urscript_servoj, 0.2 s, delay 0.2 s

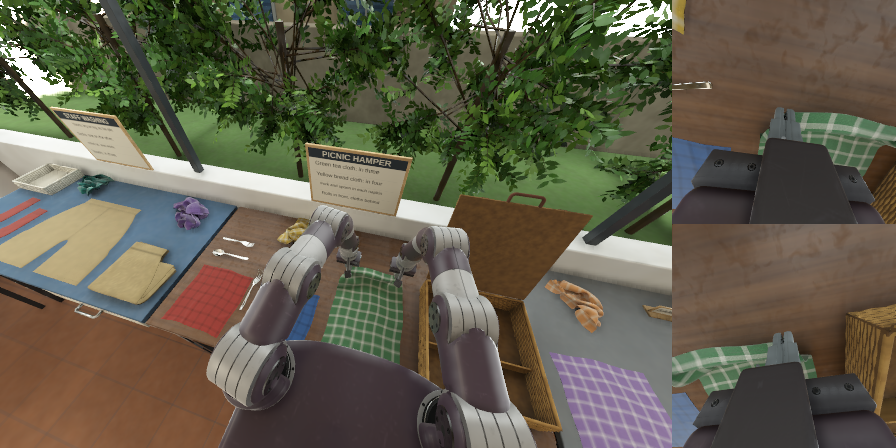R joints -9 80 -4 80 0 16 10, 554 -112 86, 15 2 -99, -1 -100 -2, 3. L joints -11 72 12 72 -2 15 12, 544 100 85, 15 -2 -99, 0 -100 2, 3. Torso joints 883. Base. Head 15 48. Camera 21 20 957, 64 17 -75, 26 -97 0
servoj([-0.1555, 1.3964, -0.0753, 1.3905, -0.0064, 0.2744, 0.1686]) # right
rq_move(248) # right
servoj([-0.1866, 1.2506, 0.2039, 1.2651, -0.0364, 0.2671, 0.2180]) # left
rq_move(247) # left
set_torso([0.883])
set_base([0.000, 0.000, 0.0000])
set_head([0.2618, 0.8389])

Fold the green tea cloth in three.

servoj([-0.1711, 1.1616, 0.0625, 1.6925, -0.0919, 0.0072, 0.2691]) # right
rq_move(239) # right
servoj([-0.2006, 1.0096, 0.3612, 1.5326, -0.1042, 0.0218, 0.3020]) # left
rq_move(239) # left
set_base([0.000, 0.000, 0.0001])
